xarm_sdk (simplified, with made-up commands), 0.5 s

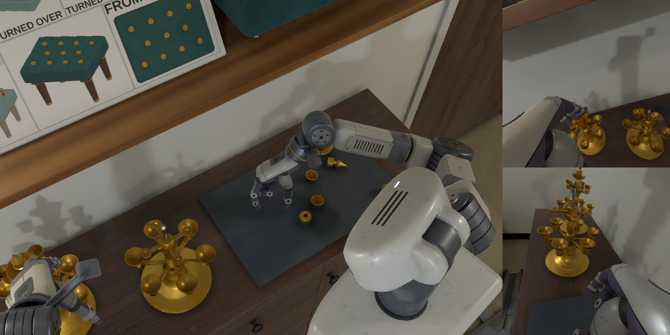R 446 -127 169, -32 30 -90, 68 74 1, 31, tips 15 15 124, 15 79 126, 7 44 74, -10 41 66, -21 39 59. L 400 361 521, 0 -34 -94, -100 0 0, 96, tips 15 12 123, 21 -106 124, 4 -106 125, -13 -107 122, -28 -104 102. Base. Camera -28 391 1351, 41 -39 -83, -68 -73 1
right.set_servo_cartesian([445.6, -126.6, 169.5, 179.6, -25.8, 137.6])
right.set_gripper_position(279)
right.move_thumb(15.4, 14.6, 124.4)
right.move_index(15.3, 78.7, 125.6)
right.move_middle(6.5, 43.6, 74.0)
right.move_ring(-9.8, 40.6, 65.7)
right.move_little(-21.5, 39.4, 59.5)
left.set_servo_cartesian([400.0, 360.9, 521.1, -179.9, -20.1, -89.8])
left.set_gripper_position(850)
left.move_thumb(15.1, 12.0, 123.1)
left.move_index(21.1, -105.7, 124.2)
left.move_middle(4.0, -106.2, 125.3)
left.move_ring(-12.5, -106.9, 121.5)
left.move_little(-28.1, -104.4, 102.2)
base.move(0.0, 0.0, 0.0)

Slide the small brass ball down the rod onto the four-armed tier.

right.set_servo_cartesian([417.5, -216.3, 92.7, 179.9, -26.0, 139.7])
right.set_gripper_position(281)
right.move_thumb(15.5, 14.4, 124.4)
right.move_index(15.4, 78.9, 125.6)
right.move_middle(6.6, 43.7, 73.3)
right.move_ring(-9.8, 40.6, 65.3)
right.move_little(-21.3, 39.5, 58.9)
left.set_servo_cartesian([400.2, 361.1, 521.0, -179.9, -20.1, -89.8])
